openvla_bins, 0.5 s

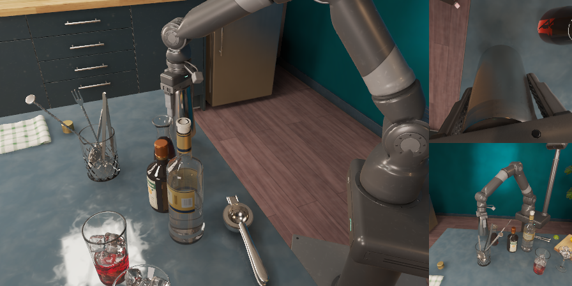R -102 -110 1105, -2 81 58, -60 45 -66, 76. Camera 689, 2 -81 -58

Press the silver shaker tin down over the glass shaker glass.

137 63 63 129 105 112 141
